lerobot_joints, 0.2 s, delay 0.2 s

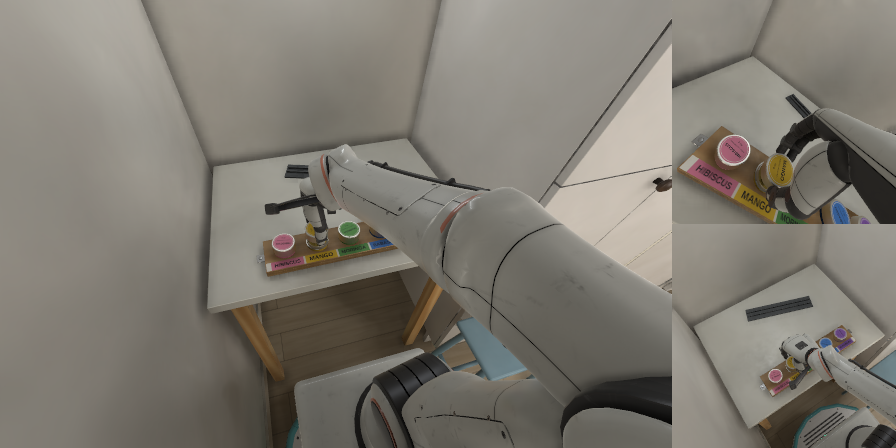R joints -8 -21 137 -19 32 9, 484 64 82, 0 0 -100, 100 -1 0, 52, tips 21 29 177, 34 103 178, 9 102 177, -14 60 80, -31 59 72. Torso joints 417. Camera 16 137 622, 65 -17 -74, -25 -97 0
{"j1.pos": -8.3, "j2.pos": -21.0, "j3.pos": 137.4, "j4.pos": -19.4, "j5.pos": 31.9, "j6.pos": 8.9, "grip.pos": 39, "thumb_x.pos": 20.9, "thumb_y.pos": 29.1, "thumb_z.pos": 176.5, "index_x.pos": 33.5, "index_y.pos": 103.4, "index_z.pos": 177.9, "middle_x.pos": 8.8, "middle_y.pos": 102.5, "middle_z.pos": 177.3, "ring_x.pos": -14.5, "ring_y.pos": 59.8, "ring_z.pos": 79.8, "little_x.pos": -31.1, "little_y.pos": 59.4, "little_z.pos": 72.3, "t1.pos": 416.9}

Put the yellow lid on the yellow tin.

{"j1.pos": -8.3, "j2.pos": -19.2, "j3.pos": 139.1, "j4.pos": -19.8, "j5.pos": 28.0, "j6.pos": 11.6, "grip.pos": 28, "thumb_x.pos": 21.6, "thumb_y.pos": 43.8, "thumb_z.pos": 173.6, "index_x.pos": 32.8, "index_y.pos": 95.6, "index_z.pos": 176.1, "middle_x.pos": 8.6, "middle_y.pos": 96.3, "middle_z.pos": 175.6, "ring_x.pos": -14.8, "ring_y.pos": 60.2, "ring_z.pos": 79.4, "little_x.pos": -30.3, "little_y.pos": 59.1, "little_z.pos": 73.0, "t1.pos": 416.9}
